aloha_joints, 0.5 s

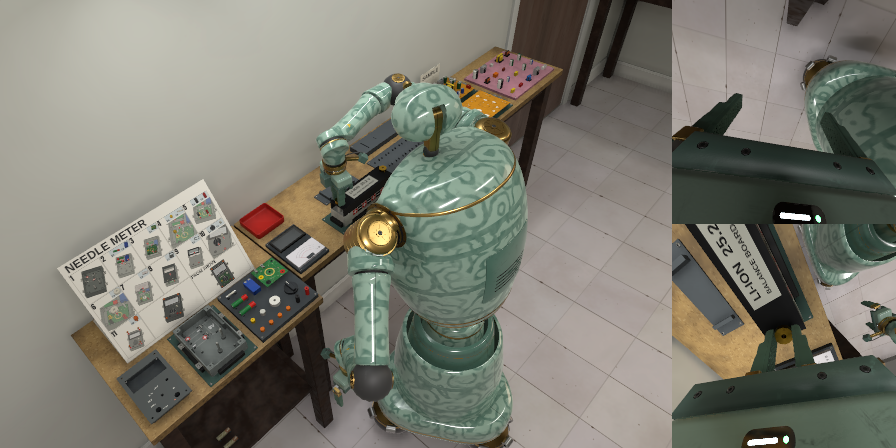R joints 115 2 -94 101 -113 104 -8, 406 63 899, 0 -2 -100, -96 27 -1, 22. L joints -39 41 -13 112 30 -58 48, 108 341 497, 0 0 -100, 1 -100 0, 110. Torso joints 200. Base. Camera -459 844 1983, 53 -46 -71, -71 -70 -7
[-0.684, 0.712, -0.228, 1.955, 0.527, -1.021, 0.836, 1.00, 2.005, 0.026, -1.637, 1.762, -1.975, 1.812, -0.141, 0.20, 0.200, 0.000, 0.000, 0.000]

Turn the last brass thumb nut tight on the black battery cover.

[-0.684, 0.713, -0.227, 1.955, 0.527, -1.019, 0.835, 1.00, 1.911, 0.028, -1.551, 1.763, -2.119, 1.944, 0.991, 0.00, 0.200, 0.000, 0.000, 0.000]
